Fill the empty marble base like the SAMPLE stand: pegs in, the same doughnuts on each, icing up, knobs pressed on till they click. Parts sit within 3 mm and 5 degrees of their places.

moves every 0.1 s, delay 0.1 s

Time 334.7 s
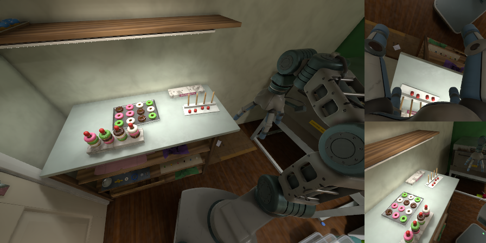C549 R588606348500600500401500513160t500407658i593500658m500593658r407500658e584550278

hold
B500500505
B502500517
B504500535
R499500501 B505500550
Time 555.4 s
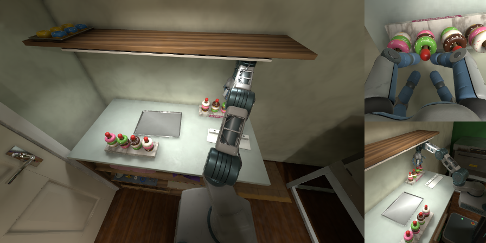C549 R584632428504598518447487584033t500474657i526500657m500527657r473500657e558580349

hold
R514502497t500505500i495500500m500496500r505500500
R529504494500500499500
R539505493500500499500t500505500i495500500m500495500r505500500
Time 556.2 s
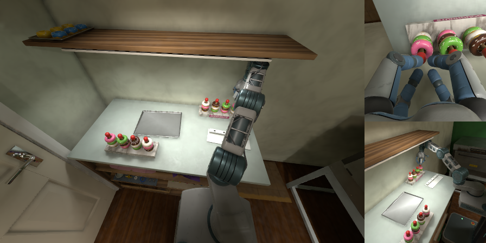C549 R601634425506598518447488584018t500482658i519500657m500520657r481500657e568582349

R501504500t500505500i495500500m500495500r505500500
R501505500t500505500i495500500m500495500r505500500
R500505500t500505500i495500500m500495500r505500500
R500509499t500506500i495500500m500495500r505500500
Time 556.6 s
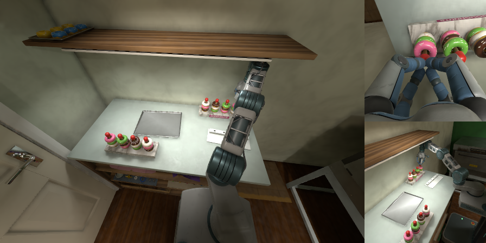C549 R602636425506598518447488584007t500488658i513500658m500514657r487500658e568583349

R500513499i494500499m500495499r506500499
R499514500t500503499i493500499m500496500r502500499
R500518500t500508495i489500494m500490495r511500494
R500518501
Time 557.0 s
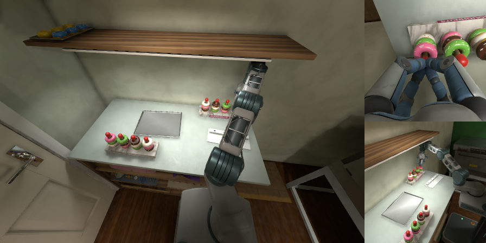C548 R602638425507598519447487584003t500490659i512500659m500512659r488500659e567583349

Ri490500494
Rr510500495
R500517500
R500515500
R499504500
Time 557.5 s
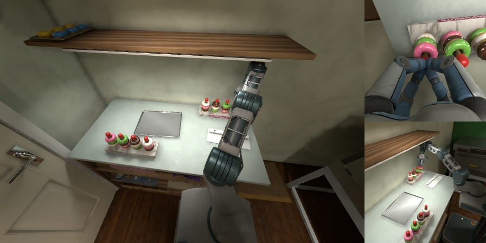C548 R602639426507598520447487584003t500490658i511500658m500512658r488500658e566583349

R496493501
R483488504498500502500
R467486505r510500495
R459492505498500501500t500508496i489500494m500491495r511500495
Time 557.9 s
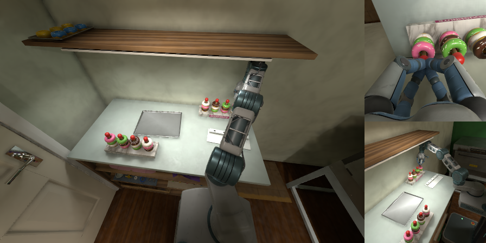C549 R599636425505598517447488584001t500490658i511500658m500511658r489500658e566582349

R460499505498499502500t500509496i488500493m500489494r512500494
R476506504t500510495i487500492m500488493r513500493
R492511501t500511495i486500492m500487493r514500492e492506501
R497514500t500511494i484500491m500486492r516500491e494508502
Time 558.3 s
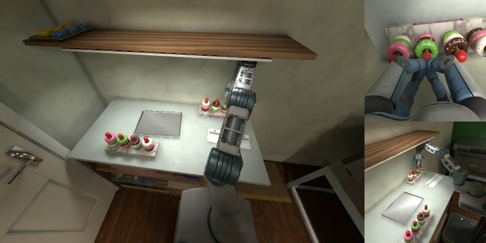C549 R584635427504599516447489584001t500491658i511500658m500510657r489500658e559580349

R498514500t500509495i487500493m500489494r513500493e495505501
R500515499t500507496i491500495m500492496r509500495e496503500
R501519500
R501518501m500492496
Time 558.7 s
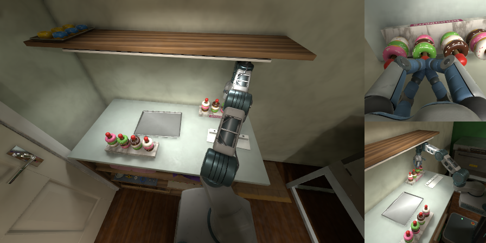C548 R584639428504598517447487584001t500491658i511500658m500511657r489500658e557582350

hold
hold
R500505501
R497493501
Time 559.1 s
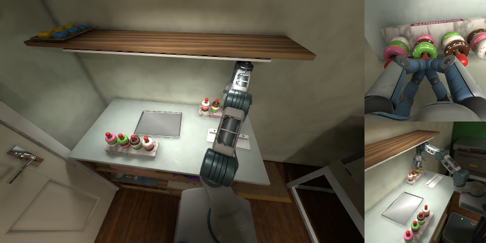C548 R584639428504598518447487584001t500491657i511500658m500511657r489500658e556582350

R483488504t500507497
R467487504500500501500i490500495r510500495
R458493505t500508496i489500495m500490495r511500495
R462499505500500501500t500509496i487500494m500489495r512500494
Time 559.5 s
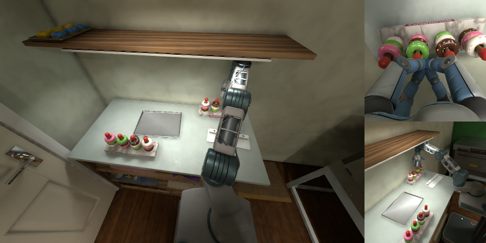C549 R576635428503599516447488584001t500491658i511500658m500511657r489500658e554580350

R476506503t500510495i486500493m500488494r514500493
R489511501t500511495i485500492m500487493r515500492
R497514500t500511494i484500491m500486492r516500491
R500514500t500509495i487500493m500489494r513500493
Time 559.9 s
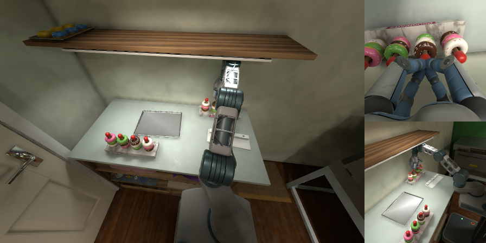C549 R565637430502599516447488584000t500491658i511500658m500510657r489500658e547580350

R500515499t500507496i491500495m500492496r509500495
R500519500
R500519500t500507497
hold
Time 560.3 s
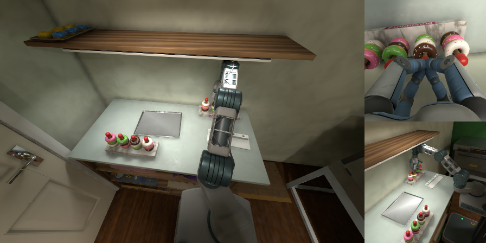C548 R565639430502598518447486584001t500491657i511500658m500511658r489500658e546580350

R500518501
hold
R500516501
R500505501
R497494502
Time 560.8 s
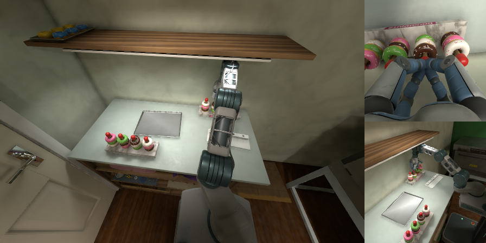C548 R565638430503598518447486584001t500491658i511500658m500511658r489500658e546580350

R482489504499500501500
R466487504501500501500i489500495r511500495
R459492504501500501500t500509495i488500494m500490494r512500494
R462499505501500501500i487500493m500489494r513500493
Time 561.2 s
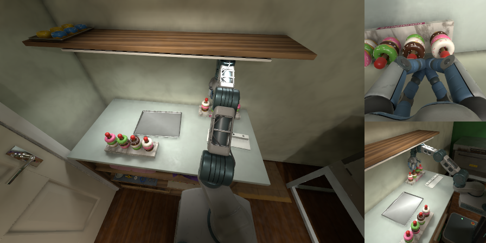C549 R555634431501599517447487584001t500491658i511500658m500511657r489500658e544579350

R476506504t500510494i486500492m500488493r514500492
R490511501t500511495i485500492m500487493r515500492e492503500
R497514500t500511494i484500491m500486492r516500491e495503499
R500514500t500510495i487500493m500489494r513500493e497503500
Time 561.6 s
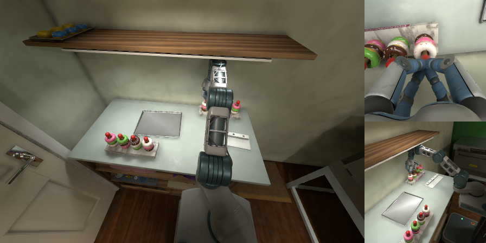C549 R546637432501599517447486584000t500491658i511500658m500510657r489500658e538579349

R500515499t500507496i491500495m500493496r509500495e498502501
R501519500e498505501
R501519500
Rt500507497
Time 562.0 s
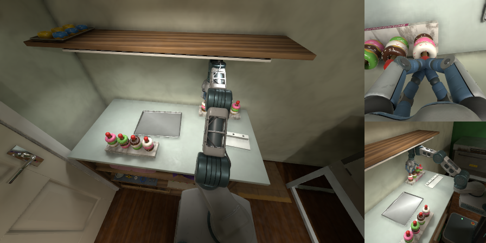C548 R546639433501598520447484583000t500491658i511500658m500510656r489500658e537579350

hold
hold
R501506500t500501499i496500498m500498500r504500498
R500496499t500478503i519500502m500520504r481500502
R500489496t500456502i544500502m500543503r459500502
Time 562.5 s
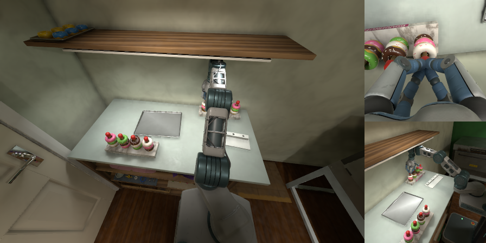C548 R546638432500598519447484584001t500491658i511500658m500511656r489500658e537579349

R499483489499499500500t500456500i548500500m500546501r451500500
R498490475498499500500t500467497i536500498m500536498r463500498
R497501463497499500500t500483497i518500497
R496503452497498500500m500509498
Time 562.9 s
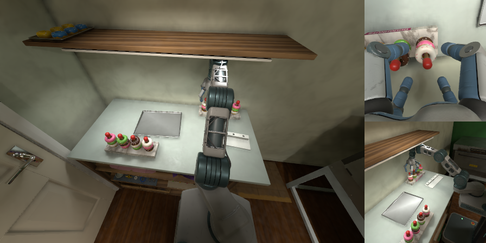C549 R546634427500599516447486584093t500443659i557500659m500556659r443500659e535575345

R497500446497498500500
R500501445496498500500e484478458
R501504445496498499500
R502504445496498499500
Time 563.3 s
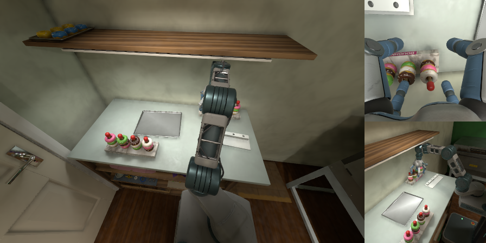C549 R545635405499599513444489582110t500435658i564500658m500564657r435500658e529563327

R506502445496498499500
R511498447495499500500
R515494449495499500500
R522486457496498499500
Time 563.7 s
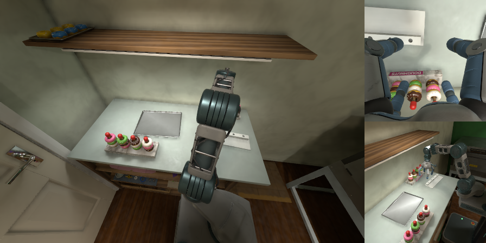C549 R547636381500600508442493581110t500435658i564500658m500565657r435500658e524555310

R529478468496498499500
R534471487496498500500
R536468504496499500500
R529472513496499500500
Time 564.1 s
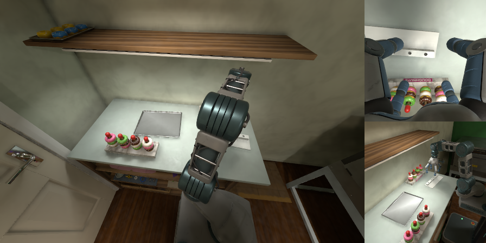C549 R558627368500600504440497580110t500435658i564500658m500565657r435500658e525552302

R519479515
R510488510
R504496504499500500500
hold
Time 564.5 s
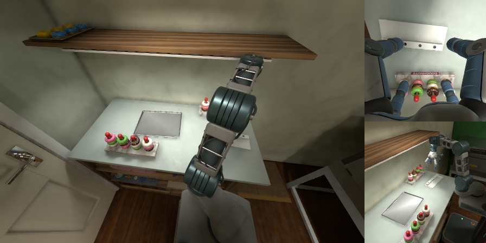C549 R567618372500600500439500579110t500435658i564500658m500565657r435500658e531554309

hold
hold
hold
hold
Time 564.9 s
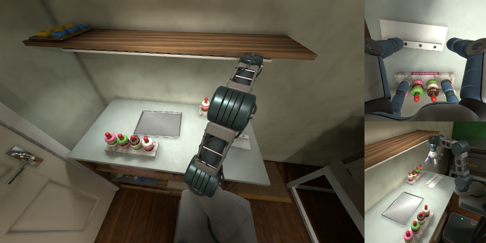C549 R567618372500600500439500579110t500435658i564500658m500565657r435500658e531554310

hold
hold
hold
hold
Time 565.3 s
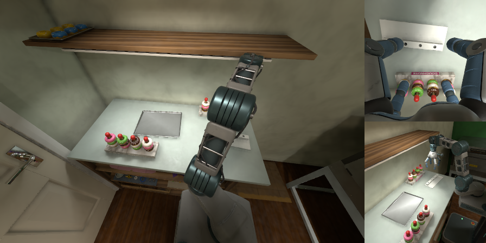C549 R567618372500600500439500579110t500435658i564500658m500565657r435500658e531554310

hold
hold
hold
hold
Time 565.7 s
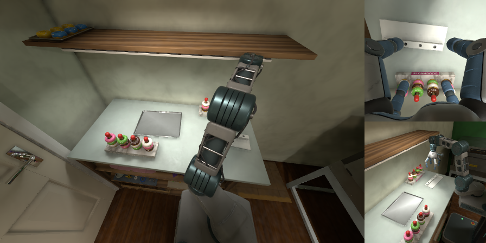C549 R567618372500600500439500579110t500435658i564500658m500565657r435500658e531554310

done
